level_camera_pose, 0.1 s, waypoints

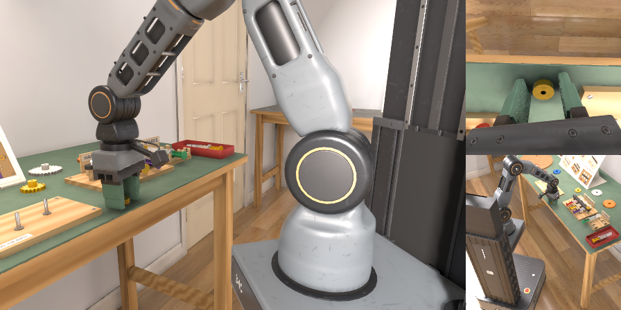R -220 242 611, 0 100 0, -28 0 -96, 41. Base. Camera 259, 0 24 97, 100 -1 0
R445561403500600500472500404041 B500500500

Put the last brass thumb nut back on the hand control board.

R445561403500600500472500404016 B499500500
